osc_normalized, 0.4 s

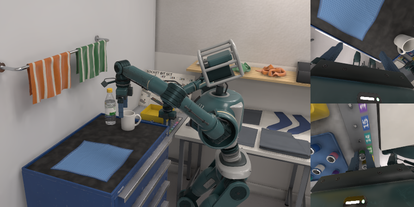R 293 -398 32, 0 0 -100, -95 30 0, 19. L 492 156 385, 0 0 -100, 0 -100 0, 110. Base. Camera 254 1513 973, 6 -93 -37, -100 -7 2

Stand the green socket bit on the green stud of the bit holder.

[0.001, 0.001, -0.008, 0.000, 0.000, 0.000, 0.44, 0.000, 0.000, 0.000, 0.000, 0.000, 0.000, -1.00, 0.000, 0.000, 0.000]
